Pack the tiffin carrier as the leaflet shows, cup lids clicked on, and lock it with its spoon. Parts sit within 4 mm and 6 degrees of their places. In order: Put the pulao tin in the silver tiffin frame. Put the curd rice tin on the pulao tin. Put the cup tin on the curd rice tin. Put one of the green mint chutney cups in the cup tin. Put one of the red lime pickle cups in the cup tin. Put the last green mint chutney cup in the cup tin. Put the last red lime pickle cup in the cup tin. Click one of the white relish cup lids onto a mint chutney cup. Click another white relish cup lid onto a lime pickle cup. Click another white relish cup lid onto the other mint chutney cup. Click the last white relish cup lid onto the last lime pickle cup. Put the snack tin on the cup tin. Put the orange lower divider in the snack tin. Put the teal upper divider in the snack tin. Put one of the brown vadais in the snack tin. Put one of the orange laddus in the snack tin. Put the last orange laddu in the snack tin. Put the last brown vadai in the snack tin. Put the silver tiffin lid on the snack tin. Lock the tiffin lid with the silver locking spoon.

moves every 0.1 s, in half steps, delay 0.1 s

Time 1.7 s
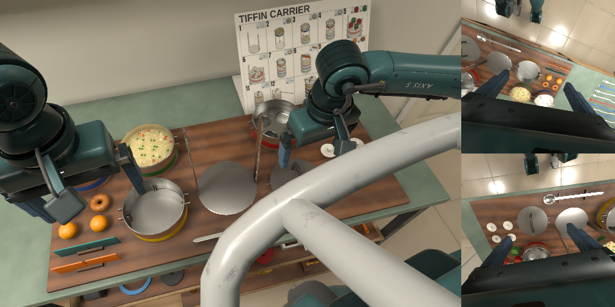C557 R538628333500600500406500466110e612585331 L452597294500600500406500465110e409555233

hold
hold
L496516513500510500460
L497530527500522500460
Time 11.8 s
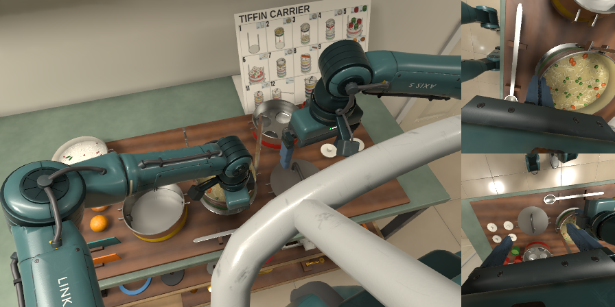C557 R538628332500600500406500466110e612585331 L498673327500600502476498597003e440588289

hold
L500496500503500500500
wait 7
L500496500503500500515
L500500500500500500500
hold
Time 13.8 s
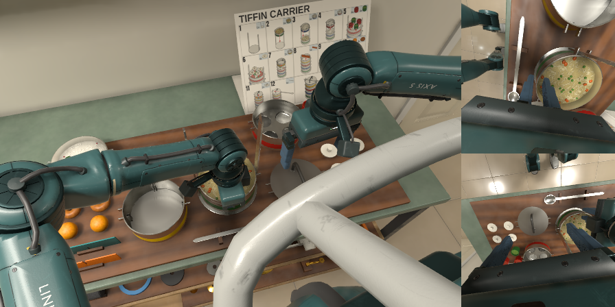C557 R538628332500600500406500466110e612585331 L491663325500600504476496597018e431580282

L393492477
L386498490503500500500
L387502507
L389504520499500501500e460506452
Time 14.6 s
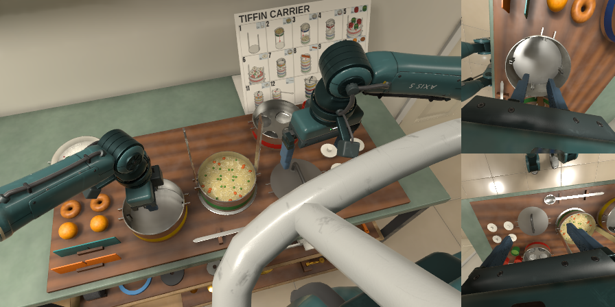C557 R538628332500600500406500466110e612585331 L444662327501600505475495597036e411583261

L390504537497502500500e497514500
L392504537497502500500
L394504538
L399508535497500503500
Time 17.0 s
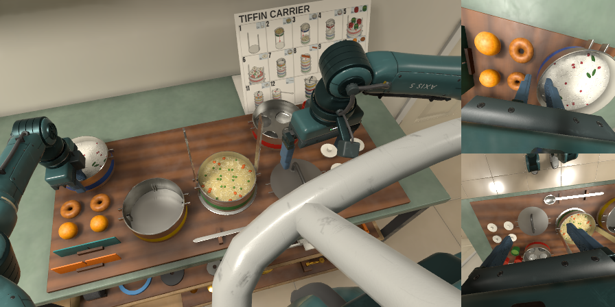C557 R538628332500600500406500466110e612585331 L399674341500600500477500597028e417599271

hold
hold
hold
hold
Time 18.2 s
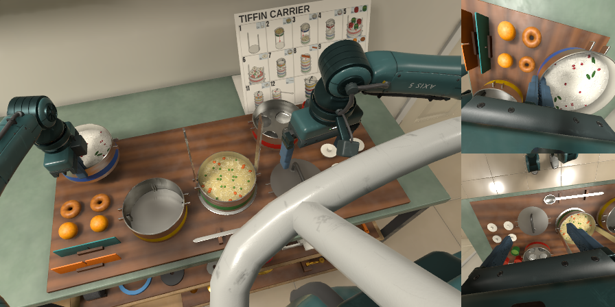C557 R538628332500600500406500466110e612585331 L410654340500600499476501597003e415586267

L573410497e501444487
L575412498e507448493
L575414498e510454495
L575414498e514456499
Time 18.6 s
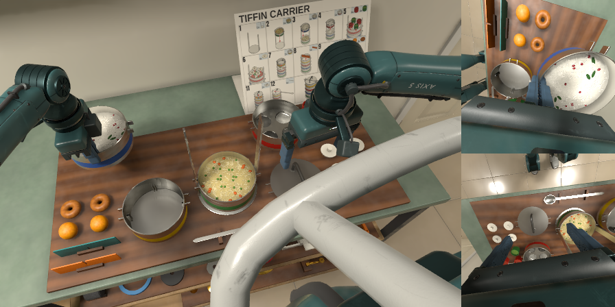C557 R538628332500600500406500466110e612585331 L426636340500600499476501597003e416575266

L576414497e517456499
L576414497e521456503
L576414497e526454505
L576418497e529458507
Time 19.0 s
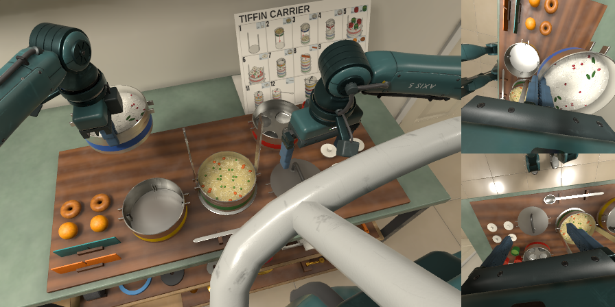C557 R538628332500600500406500466110e612585331 L442619339500600499476502597003e421566267

L580418495e531458507
L582424491e534460507
L589432487e537460507
L596448482e536466508
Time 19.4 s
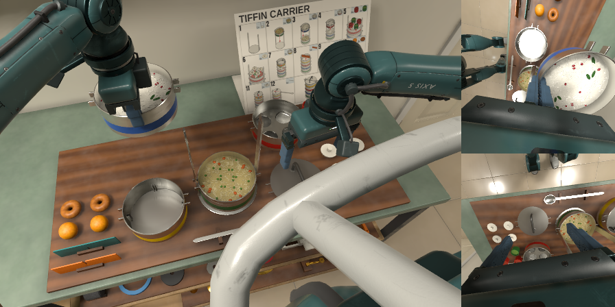C557 R538628332500600500406500466110e612585331 L460604337501600499476501597003e429558269

L601464479e536470508
L604482473e534474510
L604494470e536478511
L597498472e536482511
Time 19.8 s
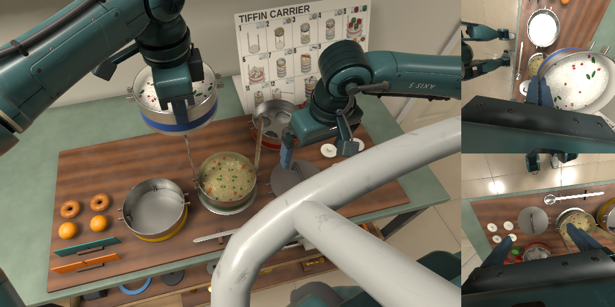C557 R538628332500600500406500466110e612585331 L482599331500600499477501597003e437552272

L583502475e533486511
L563502482e527490509
L543502488e520492505
L527500492
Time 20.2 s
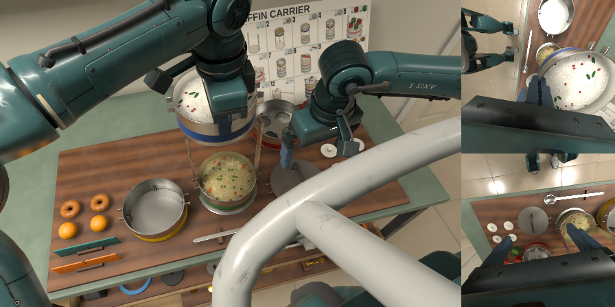C557 R538628332500600500406500466110e612585331 L497601327501600499477501597003e443550275

hold
hold
L499496501504500501500
hold
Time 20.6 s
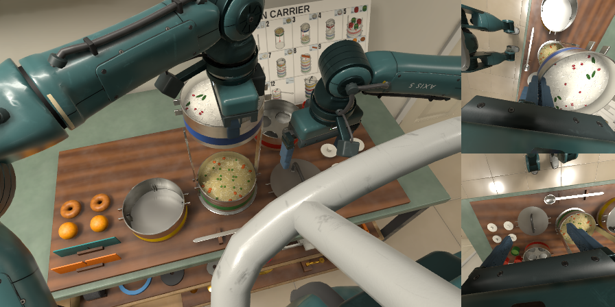C557 R538628332500600500406500466110e612585331 L498601327501600499477501597003e444550275

L500494500504500501500
hold
L500496500504500501500
hold
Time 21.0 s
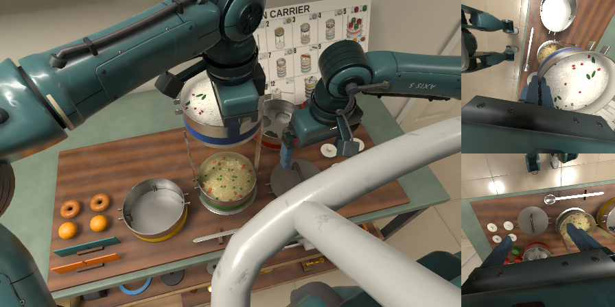C557 R538628332500600500406500466110e612585331 L498601327500600500477500597003e444550275

hold
hold
L501504501506496500500
L501514501507494501500
L500520500
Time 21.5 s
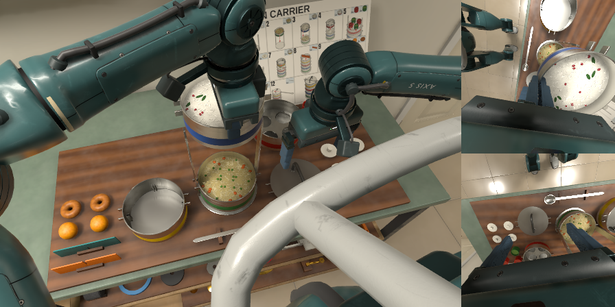C557 R538628332500600500406500466110e612585331 L498603327500600501474499597003e443550275

L500520500
L503530500
L500542500e496514507
L500552500e495516509
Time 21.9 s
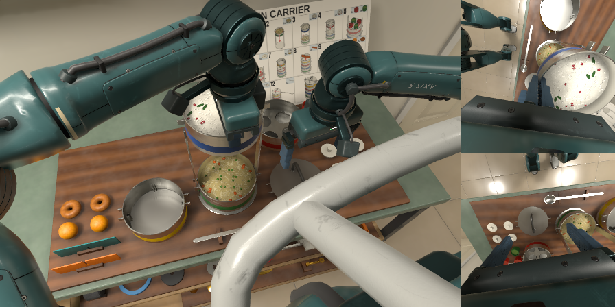C557 R538628332500600500406500466110e612585331 L498611327500600502474498597003e442553276

L500554500e495516509
L500560500503500500500e495520512
L500566500e496524513
L501576499e499528516
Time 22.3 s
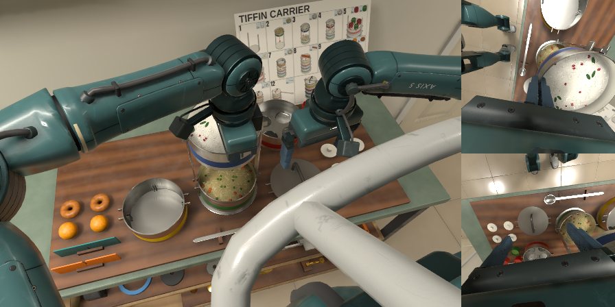C557 R538628332500600500406500466110e612585331 L498625327500600501474499597003e441558279

L501584499e501530517
L501588499e504534520
L500586500e504536520
L501576499e505534518
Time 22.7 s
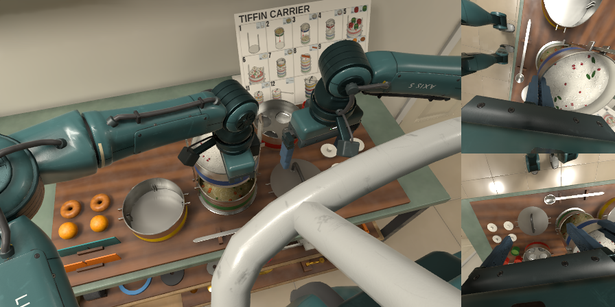C557 R538628332500600500406500466110e612585331 L498644327500600501474499597003e441567283

L501564499e505530515
L501546499e506520511
L500530497e505514507
L500520497e504508504
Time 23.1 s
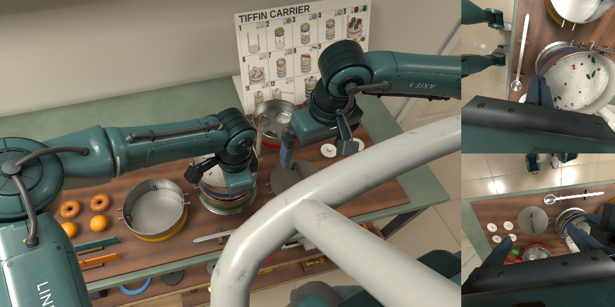C557 R538628333500600500406500466110e612585331 L498656327500600502474498596003e442572286

L501512499e504504504
L501504499e503502503
Le503496500
hold
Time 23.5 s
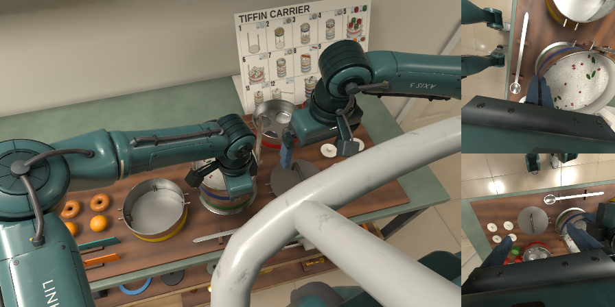C557 R538628332500600500406500466110e612585331 L498658327500600502474498596003e442573287

hold
L500496500
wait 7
R501502501500502500460 L500496500503500500515
R500510511500512500460 L500500500500500500500
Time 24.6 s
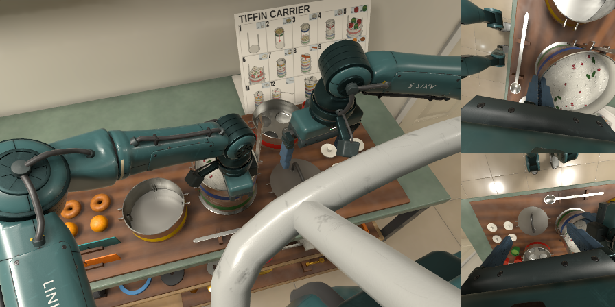C557 R538628333500600500406500466110e612585331 L498658327500600502474498597005e442573286

R502520524500524500460 L500496500
R504532539500540500460 L499480499
R509540552500552500460 L493458499
R512546558500560500460 L473448488
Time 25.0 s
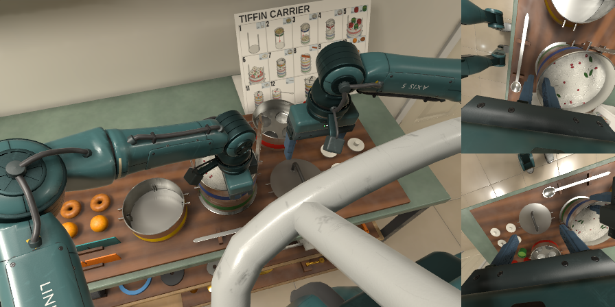C557 R539635340500600500400500493074e613588331 L498653327500600502474499597018e441571285

R511546559500562500462 L448452477
R509548560500562500500 L424466465e436474446
R508548559501562501500 L406478457500502500518e425480434
R509548558501562499500 L402486453e423492427
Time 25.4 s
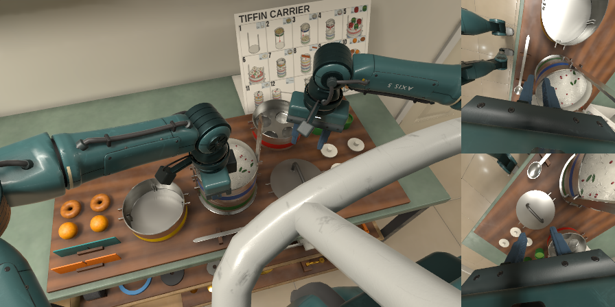C557 R542645353499600500408499539038e613593331 L483645320500600502474498597021e428566274

R507548558501562499500 L400490452497502500500e425502422
R499548557501562501500 L398494452e430506416
R492546553501562501500 L399494453e437506412
R482546549500560500500 L405494456499502501500e446512414
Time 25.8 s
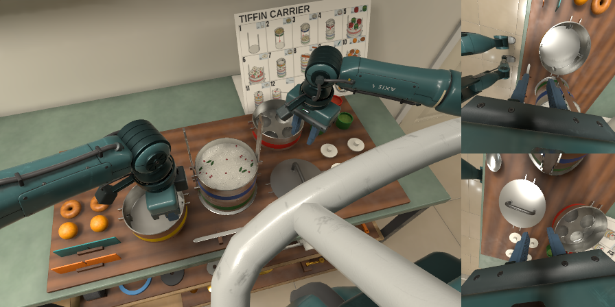C557 R542655366499600500435500576036e609597333 L461644310500600501475499597036e413567256

R475544542500556500500 L411494458e454518420
R476538535503550500500 L424498465e465518429
R480530528503540500500 L439498471e475516444
R485520519500528500500 L458498480e484510461
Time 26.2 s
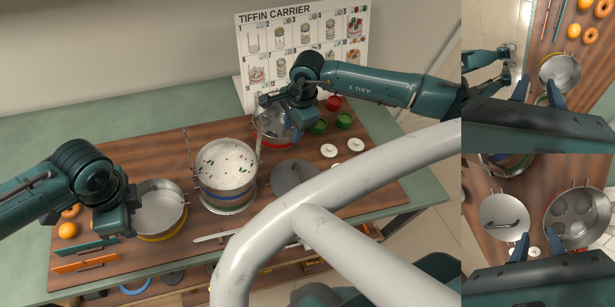C557 R537664374500600501468499595036e600601335 L444643302500600501476499597036e404571240

R489514512500518500500 L470498488500502500500
R495508506501510501500 L484500494
hold
R501498501500500500500
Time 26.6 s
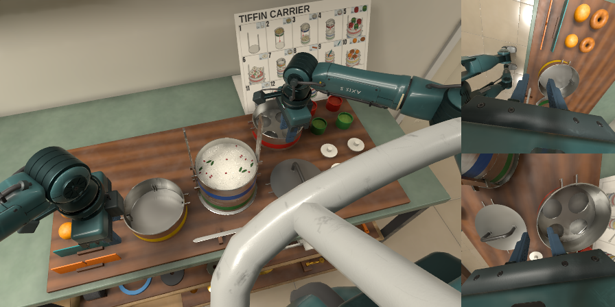C557 R535666375499600501477499597036e598602335 L440643300500600501477499597036e403572236

hold
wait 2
R500500500
R500502500
R503512500
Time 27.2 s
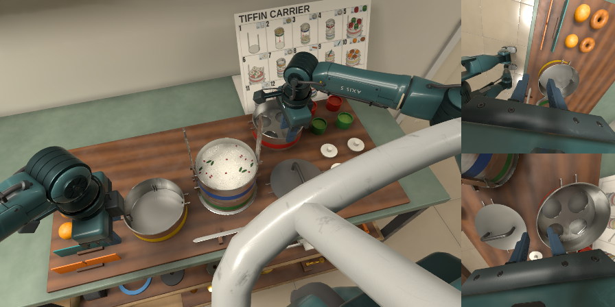C557 R536665375500600500476499597036e598602335 L440643300500600501477499597036e403572236

R504524498
R504534498501500499500
R503536500501500499484
R500530500
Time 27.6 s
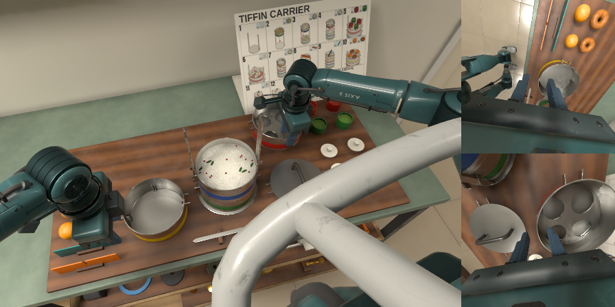C557 R536672375500600501476499597036e598604335 L440643300500600501477499597036e403572236

R500522500
hold
R500504500
hold
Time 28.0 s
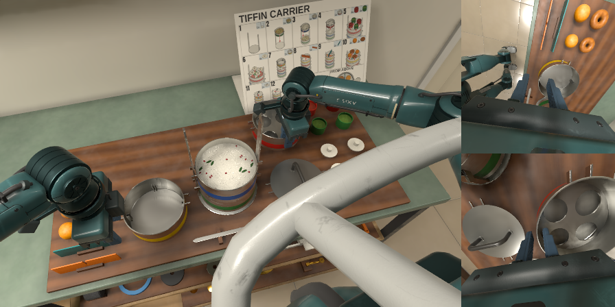C557 R536675375500600501476499597020e598606335 L440643300500600501477499597036e403572236

R500500500500500500480
hold
hold
hold
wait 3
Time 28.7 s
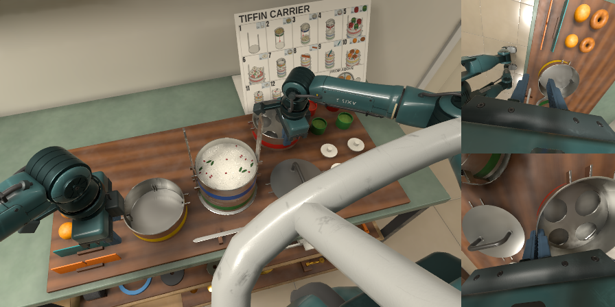C557 R536675375500600501476499597003e597606335 L440643300500600501477499597036e403572236

hold
R499490499
R497470497
R488442495
R478420488
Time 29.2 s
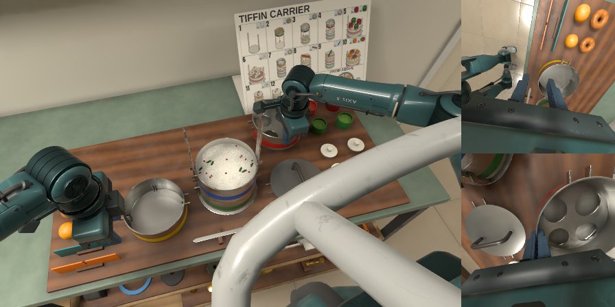C557 R536671375501600501476500597003e598603335 L440643300500600501477499597036e403572236

R468406484501498501500
R462404479
R459406476e476452505 Le500500500
R455406472500498500500
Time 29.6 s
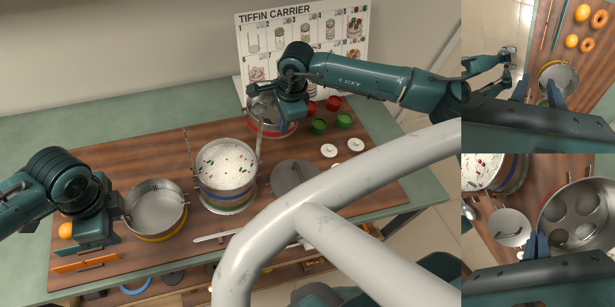C557 R529651371500600501476499597003e594594336 L440643300500600501477499597036e403572236

R452410472
R448412471
R444416470
R442418466
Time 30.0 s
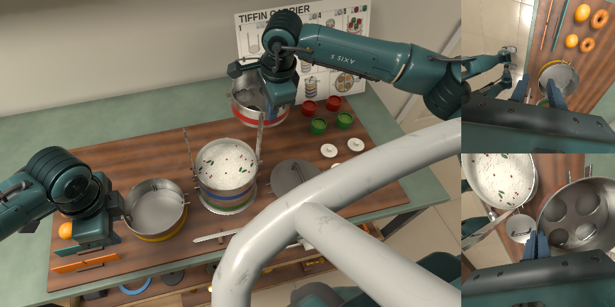C557 R518632364500600500475500597003e585585337 L440643300500600501477499597036e403572236

R442422460
R442426454
R446428447
R451430438e460448482
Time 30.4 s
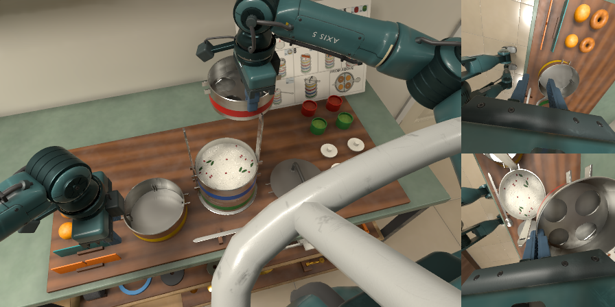C557 R506616355500600500475500597003e574577335 L440643300500600501477499597036e403572236

R460436428e471440479
R471444419e481446480 L500498500
R487462420e495452482
R500480426500502500500e508462486
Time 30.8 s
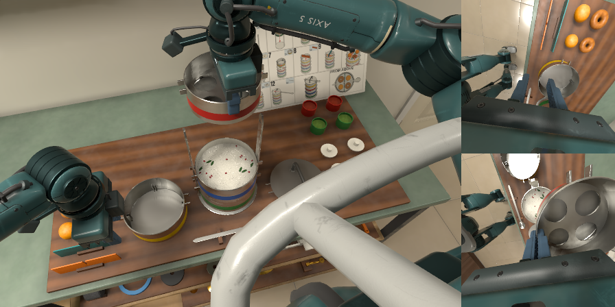C557 R498603339500600501475499597003e570565330 L440642300500600501477499597036e403572236

R507496439
R507504457
R506504476
hold
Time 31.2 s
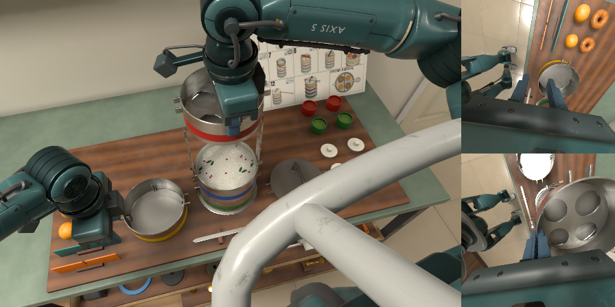C557 R499602327500600500476500597003e572563329 L440642300500600501477499597036e403572236

hold
hold
R500498500503500500500
hold
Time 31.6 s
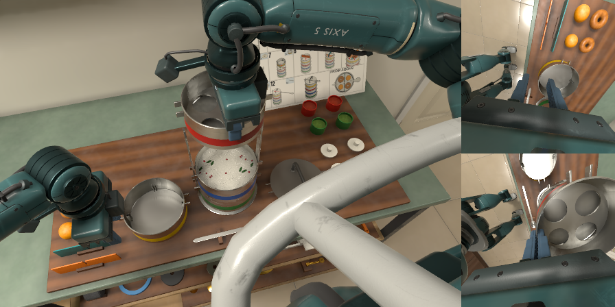C557 R499602327500600500476500597003e572563329 L440642300500600501477499597036e403572236

hold
hold
R496508502
R493518505503502500500
R494524503
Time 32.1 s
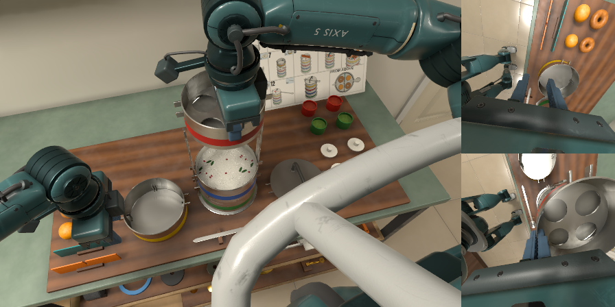C557 R499604327500600501476499597003e571563330 L440642300500600501477499597036e403572236

R499528501
R501540501
R500552500
R500558500
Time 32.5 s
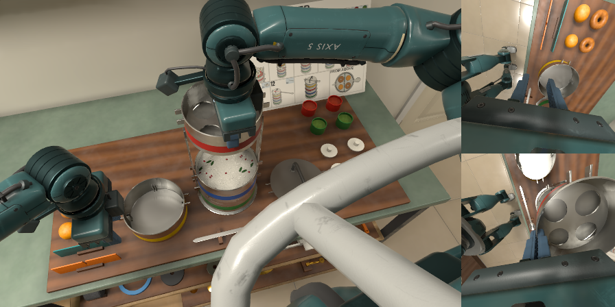C557 R498611327500600502477498597003e572567331 L440642300500600501477499597036e403572236

R500562500
R501572501
R501580501
R500580500
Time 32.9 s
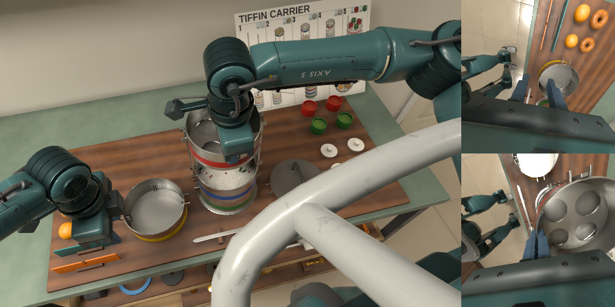C557 R498626328500600502477498597003e572575334 L440642300500600501477499597036e403572236

R500572500
R500554500e499520504
R500538500e500514503
R500526500e499510501
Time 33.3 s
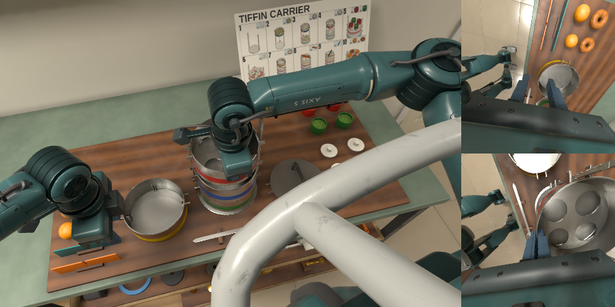C557 R499641328501600502477499597003e572580335 L440642300500600501477499597036e403572236

R500518500e501506501
R500508500
hold
hold
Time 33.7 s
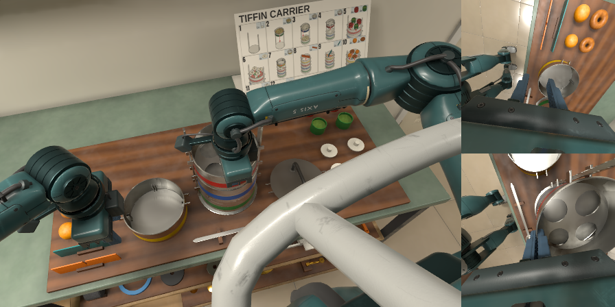C557 R498644328500600502477498597003e572581335 L440642300500600501477499597036e403572236

R499502501499500499515
hold
R500502500
hold
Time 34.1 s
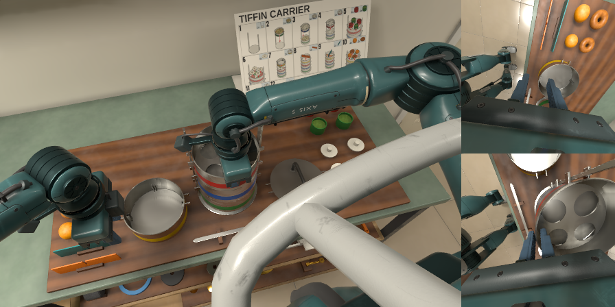C557 R498644328501600502477498597018e571581335 L440642300500600501477499597036e403572236

R501496499
R501476499
R506456500501502501500
R530450503502512504500
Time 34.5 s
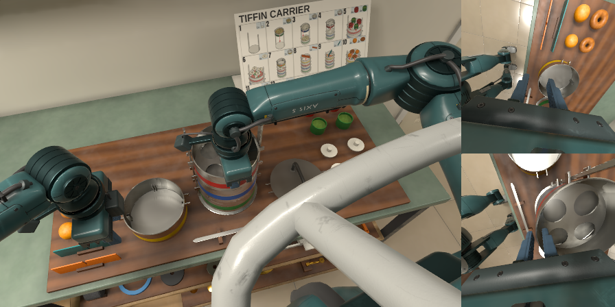C557 R499641328500600502477498597018e573579335 L440642300500600501477499597036e403572236

R556456508500526506500
R584476518498538509500
R602500529499546510540
R598524547500550511540
